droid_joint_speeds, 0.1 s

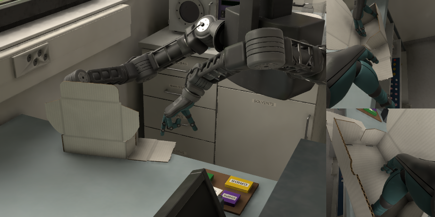R joints 39 43 -29 82 86 -83 -62, 571 -285 14, 2 2 -100, 20 98 3, 96, tips 16 -13 122, 21 106 124, 3 110 124, -12 106 122. L joints 115 9 -118 124 65 -53 91, 343 -83 60, -11 8 -99, -81 57 14, 71, tips 15 12 123, 15 -106 124, 6 -43 74, -10 -40 66. Torso joints 272. Base. Camera 1294 1048 859, -55 -71 -43, -79 62 -1

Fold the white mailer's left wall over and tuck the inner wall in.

[0.00, 0.00, 0.00, 0.00, 0.00, 0.00, 0.00, 0.05, -0.012, -0.016, -0.009, 0.000, 0.000, 0.000, 0.002, -0.010, 0.000, 0.000, 0.000, 0.000, 0.00, 0.00, 0.00, 0.00, 0.00, 0.00, 0.00, 0.31, -0.001, -0.037, 0.005, -0.015, 0.082, 0.021, 0.000, 0.000, 0.000, 0.000, 0.000, 0.000, 0.000, 0.000, 0.000, 0.00]
